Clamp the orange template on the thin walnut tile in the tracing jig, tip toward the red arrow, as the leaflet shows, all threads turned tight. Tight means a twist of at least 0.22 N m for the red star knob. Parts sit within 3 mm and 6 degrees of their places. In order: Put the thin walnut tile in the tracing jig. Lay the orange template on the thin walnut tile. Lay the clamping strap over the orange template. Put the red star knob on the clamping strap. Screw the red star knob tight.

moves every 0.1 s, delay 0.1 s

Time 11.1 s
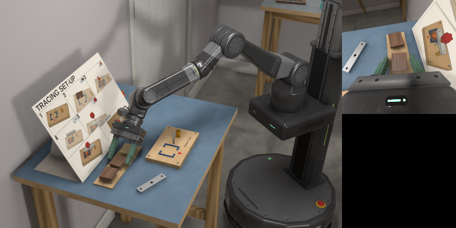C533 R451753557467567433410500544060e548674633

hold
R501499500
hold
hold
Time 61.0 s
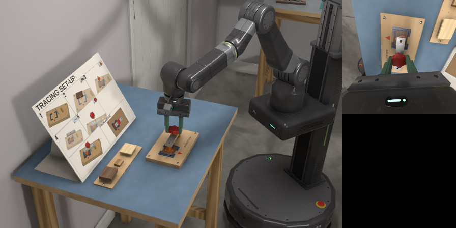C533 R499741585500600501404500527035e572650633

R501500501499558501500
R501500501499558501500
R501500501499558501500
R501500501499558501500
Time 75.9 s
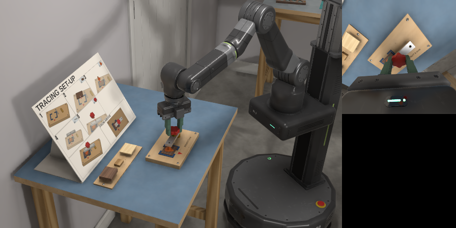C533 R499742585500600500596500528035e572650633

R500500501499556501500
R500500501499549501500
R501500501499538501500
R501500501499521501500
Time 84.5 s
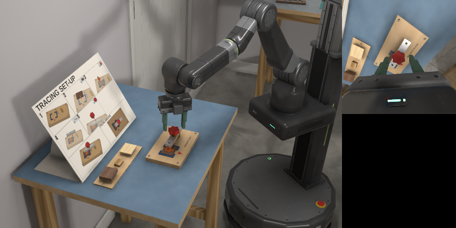C533 R500736585498600502596501528056e574648634

R508475511514478507500
R509477513516474509500
R508478513516472511500
R507480512515472513500
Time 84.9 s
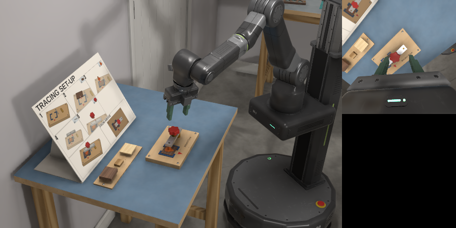C533 R502725589486597519583501556056e581644634

R506481511513472515500
R506481509512472515500
R506483508510475514500
R505486506507479513500
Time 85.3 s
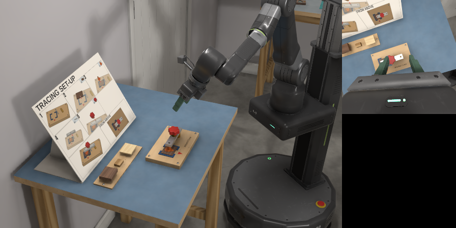C533 R505717594457586526552501585056e592636640

R504491505504484510500
R503494503502490506500
R501497502501496503500
hold
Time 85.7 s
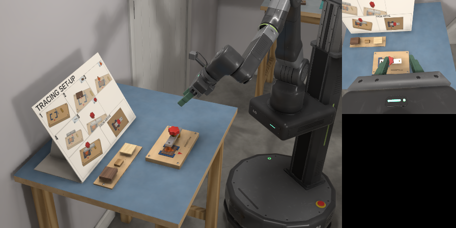C533 R507713595439577519530500596056e599631646

hold
hold
hold
hold
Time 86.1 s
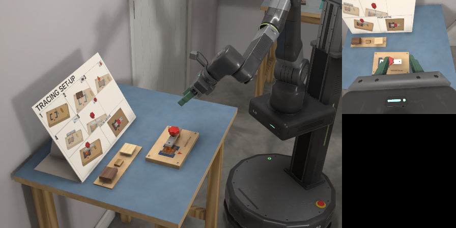C533 R507713595438576519529500596056e599631646

hold
hold
hold
hold
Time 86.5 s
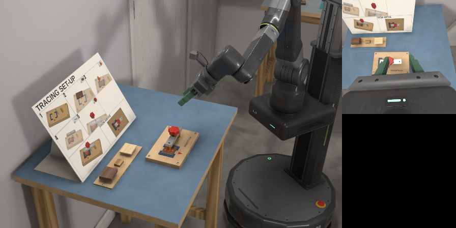C533 R507713595438576519529500596056e599631646

done
